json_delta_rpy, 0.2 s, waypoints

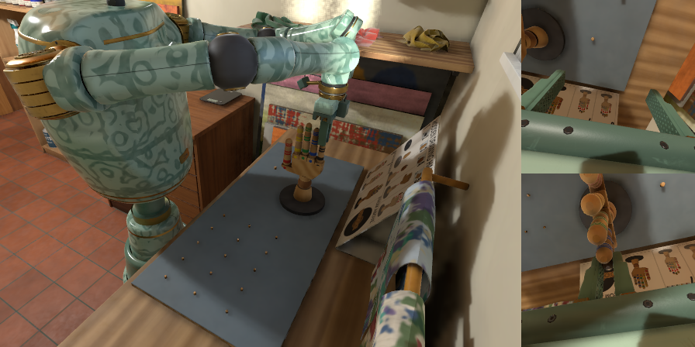R 527 51 241, 0 0 -100, 30 96 0, 14. L 545 263 274, 0 0 -100, 30 96 0, 110. Base. Camera 483 -671 617, -14 81 -58, 98 19 4

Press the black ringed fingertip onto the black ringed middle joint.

{"right": {"position": {"x": -0.1, "y": -0.5, "z": -8.6}, "grip": 0.01}, "left": {"position": {"x": 0.1, "y": -0.1, "z": -0.1}}, "base": {"forward": 0.1, "left": -0.1, "turn_left": 0.0}}
